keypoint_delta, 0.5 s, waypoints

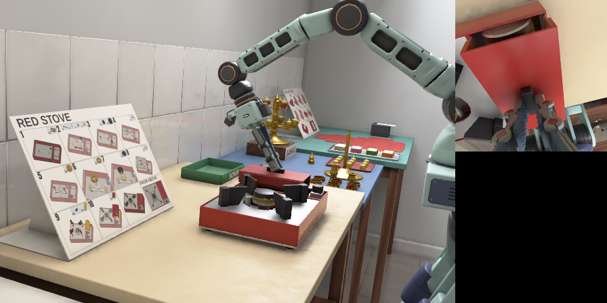R 155 289 1345, 49 85 -20, 37 0 93, 13. Base. Camera 1236, 2 19 98, 100 -8 0

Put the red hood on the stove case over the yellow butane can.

R500505499504499512495499488 B500500500
